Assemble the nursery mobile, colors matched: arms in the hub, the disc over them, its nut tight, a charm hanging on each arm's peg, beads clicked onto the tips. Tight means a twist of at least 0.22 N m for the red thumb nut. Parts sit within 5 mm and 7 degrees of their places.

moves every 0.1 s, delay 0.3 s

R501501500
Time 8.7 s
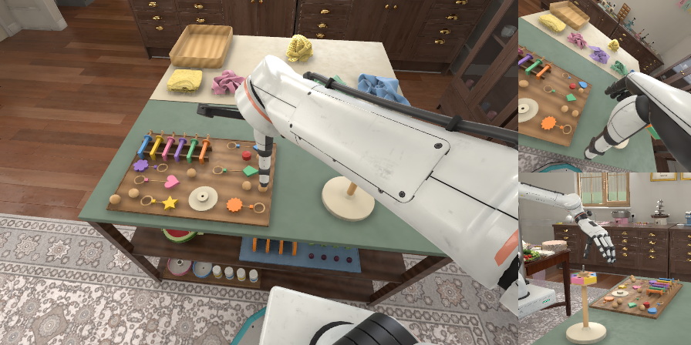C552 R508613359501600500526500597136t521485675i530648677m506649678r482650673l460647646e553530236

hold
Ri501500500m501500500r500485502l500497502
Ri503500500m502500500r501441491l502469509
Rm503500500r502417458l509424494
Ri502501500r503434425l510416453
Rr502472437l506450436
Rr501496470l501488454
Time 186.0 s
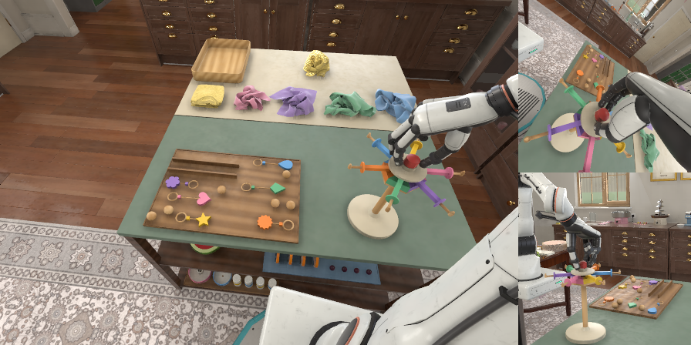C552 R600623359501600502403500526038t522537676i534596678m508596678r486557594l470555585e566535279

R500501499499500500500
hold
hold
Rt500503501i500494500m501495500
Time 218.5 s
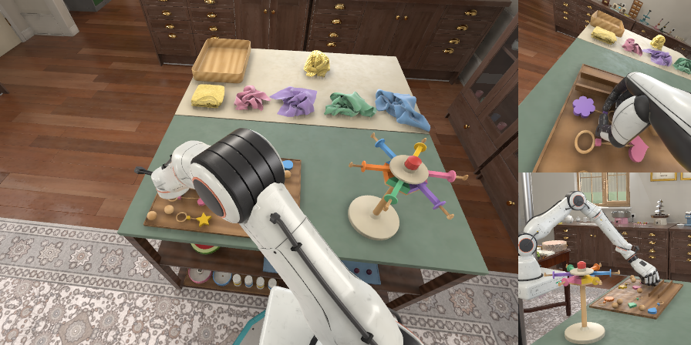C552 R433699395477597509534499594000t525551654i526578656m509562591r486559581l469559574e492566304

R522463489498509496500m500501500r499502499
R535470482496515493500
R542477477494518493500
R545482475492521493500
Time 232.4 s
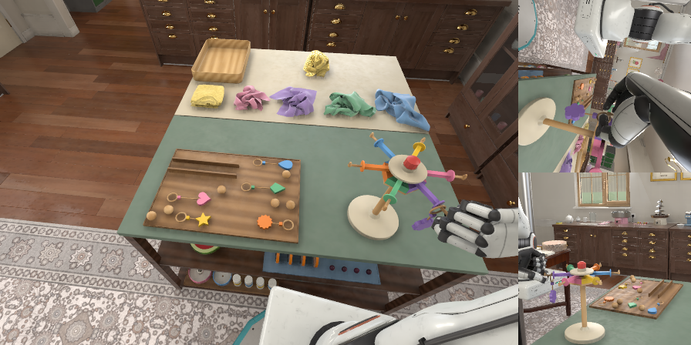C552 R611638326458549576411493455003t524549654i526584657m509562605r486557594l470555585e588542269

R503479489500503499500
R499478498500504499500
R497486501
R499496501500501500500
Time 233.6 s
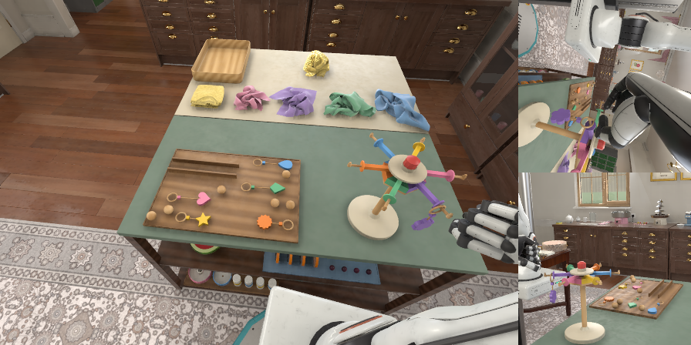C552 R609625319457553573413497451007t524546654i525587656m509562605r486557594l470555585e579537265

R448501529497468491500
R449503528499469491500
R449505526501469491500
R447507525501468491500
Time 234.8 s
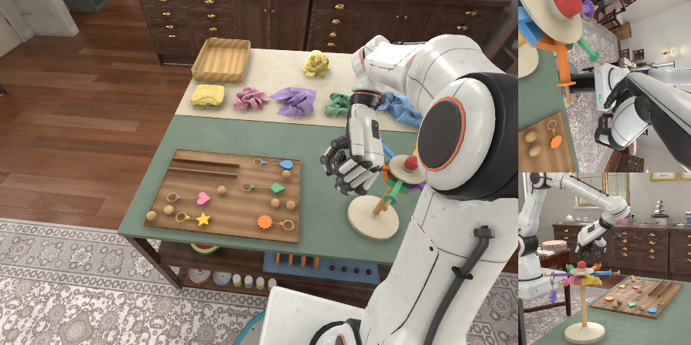C552 R543631348448583481545507411010t524544654i525589657m509562605r486557594l470555585e547537291

R446521506508461496500
R445522505508461498500
R443522504508461499500
R443522504509461499500
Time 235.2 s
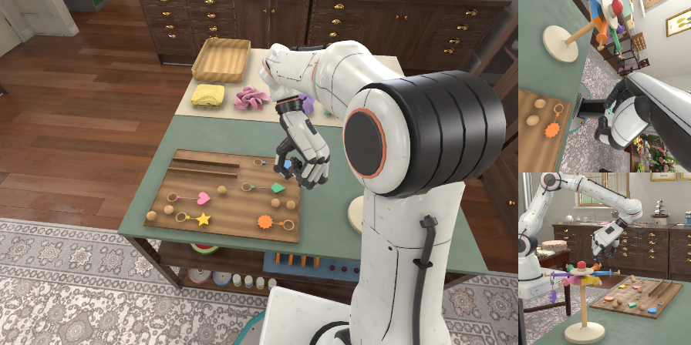C552 R520639353473589463587506452010t524544654i525589657m509562605r486557594l470555585e532540295

R443523504509461501500
R441524505509461502500
R442523506509462503500
R443522508508463505500
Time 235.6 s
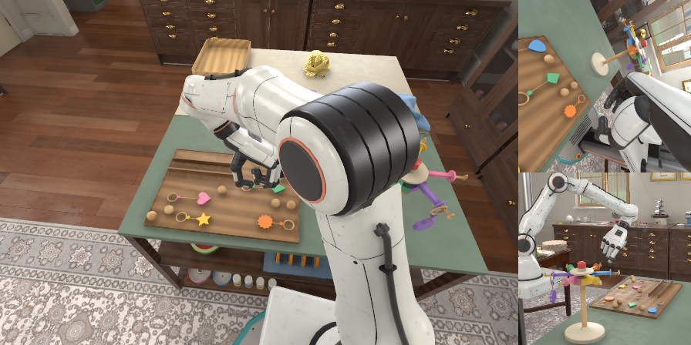C552 R497648356501593463599504511010t524544654i525589657m509562605r486557594l470555585e517542293

R444522509507464507500
R445523511507465507500
R446524513506466508500
R447525515505467509500
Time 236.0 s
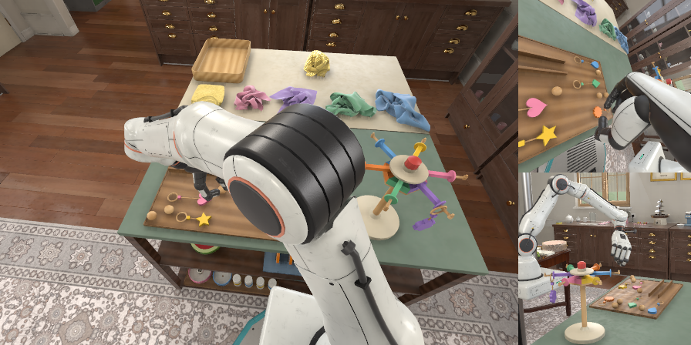C552 R472659361517596478576502565010t524544654i525589657m509562605r486557594l470555585e506545288

R451526517504470509500
R458527516503475508500
R468526515502481507500
R480521513501488506500
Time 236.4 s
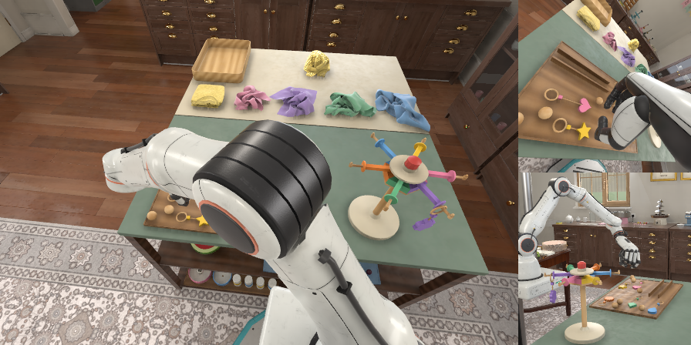C552 R447669367517598493532501595010t524544654i525589657m509562605r486557594l470555585e499548286

R490516510501494505500
R497509506501497503500
hold
hold
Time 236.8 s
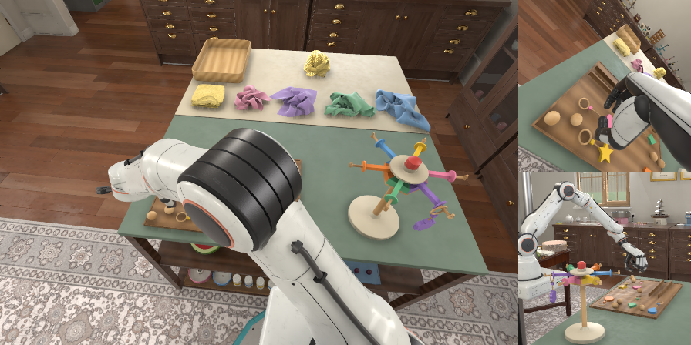C552 R431680373511599499502501600010t524544654i525589657m509562605r486557594l470555585e494553290

hold
hold
hold
R502500500
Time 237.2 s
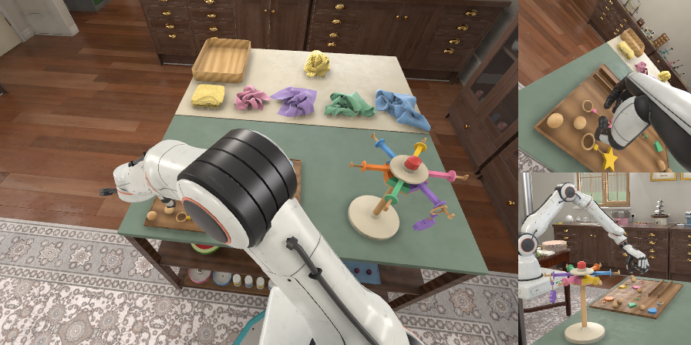C552 R430682374509600500499500600010t524544654i525589657m509562605r486557594l470555585e494554291

R503500500
R503500500
hold
hold
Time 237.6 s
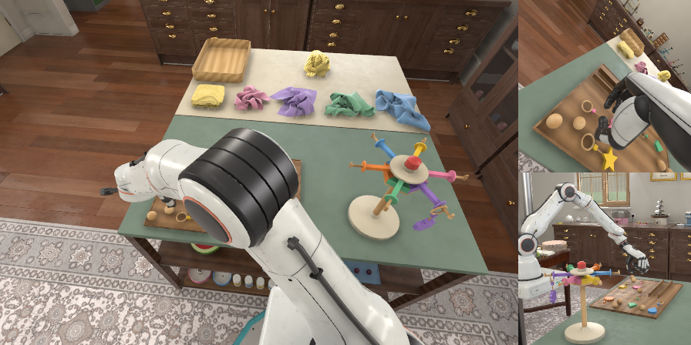C552 R430682375509600500499500600010t524544654i525589657m509562605r486557594l470555585e494554291

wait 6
R500500499
hold
hold
hold
hold
hold
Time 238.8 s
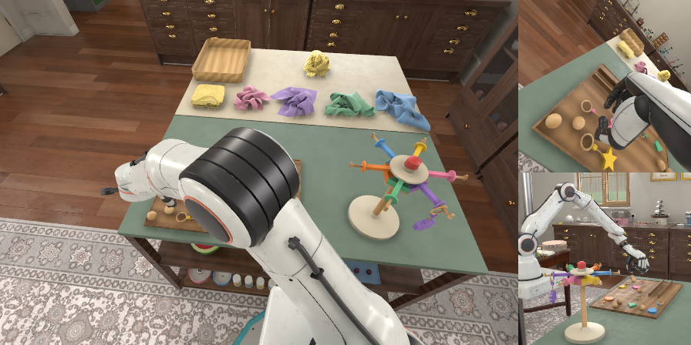C552 R430682375509600500499500600010t524544654i525589657m509562605r486557594l470555585e494554291

hold
R500509505
R498518510500499501500
R498524512500498501500
R498522511501498501500
R499521508
R500519505
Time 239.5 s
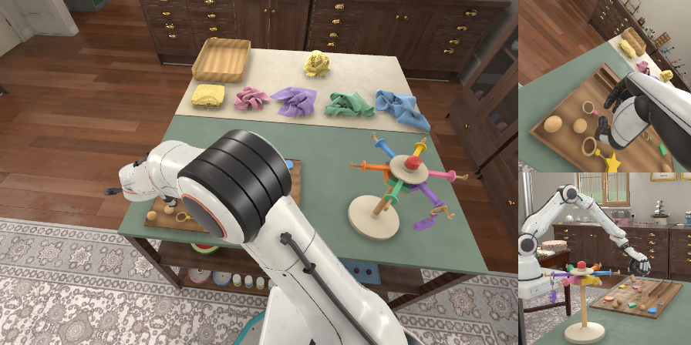C552 R430687378509600499498501600010t524544654i525589657m509562605r486557594l470555585e493557293

R501516502
R501513500
R501507499
R501502499
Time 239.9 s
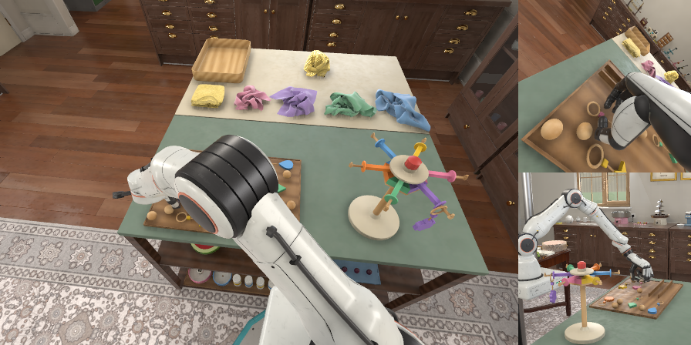C552 R429696381508600500497500600010t524544654i525589657m509562605r486557594l470555585e490563298

hold
hold
Rt500507500i500496500
hold
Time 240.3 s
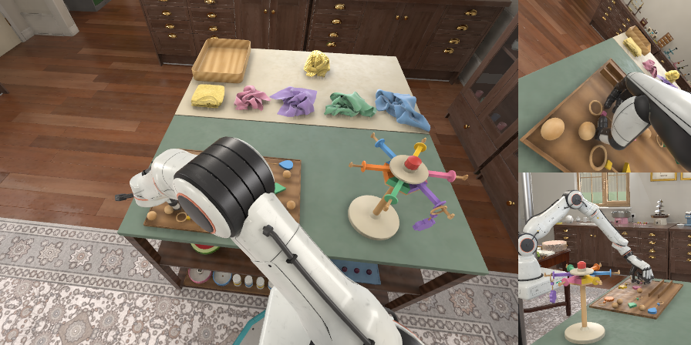C552 R429699381508600500497500600010t524544654i525589656m509562605r486557594l470555585e489564299

Rt500506500i501495500
Ri500496500
Ri500496501
Rt500496500i500499501
Rt501503498i501496498m500500499r500500498l501500498
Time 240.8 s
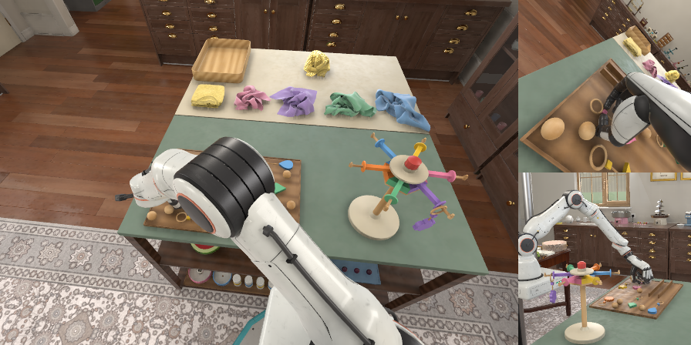C552 R429699381508600500497500600001t524551655i525585656m509561605r486557594l470555585e489564299

Rt501509495i502491495m500500496r500500496l501501496
Rt502516493i503487493m500500495r500500496
Rt501513494i502488494m500500495r500500496l501501496
R501500500m500500495r500500496l501501496
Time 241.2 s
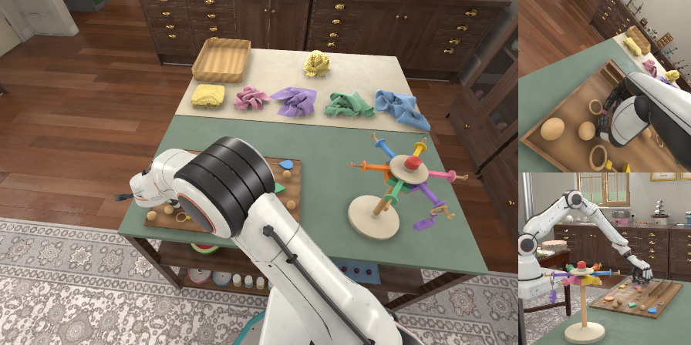C552 R429699381508600500497500600001t525550654i526582656m509561605r486557593l470555584e489564299

Rm500500496r500501496
Rm500500496r500501496l500501497
Rm500500496r500501496l500501497
Rm500500496r500501496l500501497
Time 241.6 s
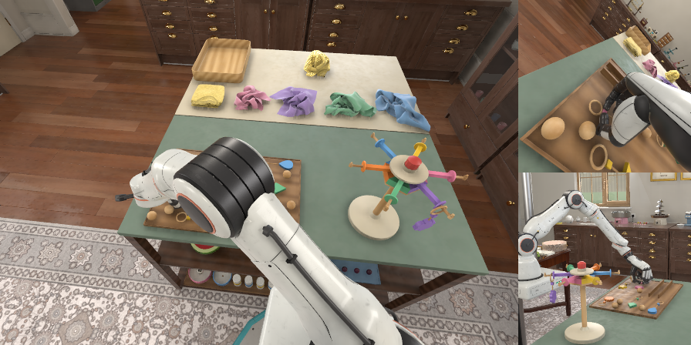C552 R429699381508600500497500600000t524553653i526581655m509562598r486557588l470557579e489564299

R501496499m500501496r500501497l500501497
R501488499r499501497
R502476499m500502498r499502498l500501498
R503465499
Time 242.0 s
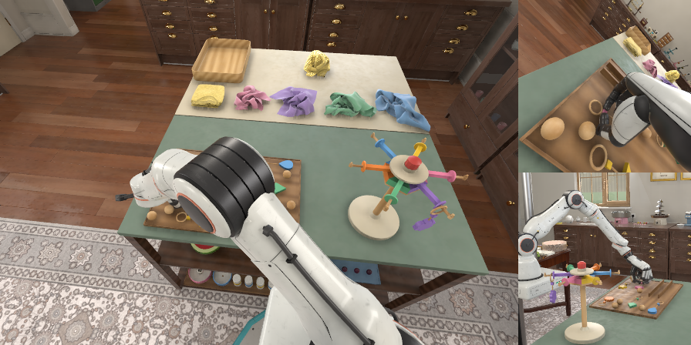C552 R429699381508600500497500600000t524553653i526581655m509562593r486558583l470558575e489564299

R512461497499503498500
R526461495498507496500r500502499
R538465495497510494500
R545473497495511493500
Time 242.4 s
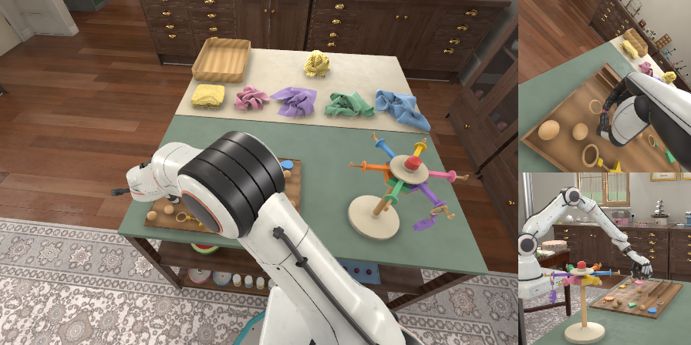C552 R430689381508600501497499600000t524553653i526581655m509564589r486560580l469559572e492559296

R549480499493510493500
R552485501491510493500
R553488504489509494500
R555491506488508494500
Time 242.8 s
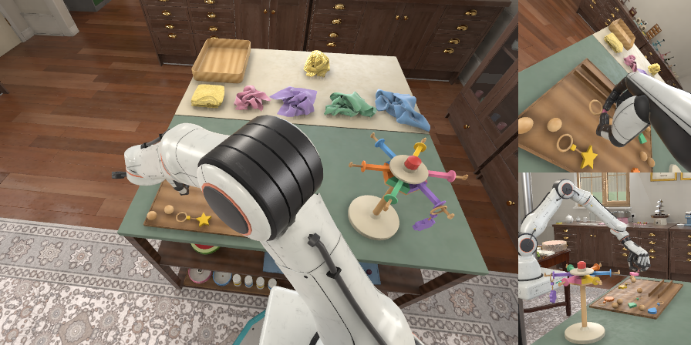C552 R444674379514599496510503599000t524553653i526581655m509564589r486561579l469560572e501550291

R556494508488506495500
R555497510488505496500
R555500512487504497500
R554502513487503497500
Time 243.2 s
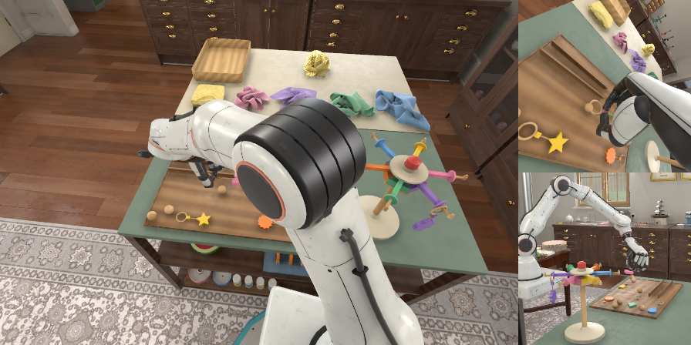C552 R468668380520596479524515596000t524553653i526581655m509564589r486561579l469560572e509546293

R555503514487503498500
R554504514487502500500
R555506514487500501500
R554506515488499501500
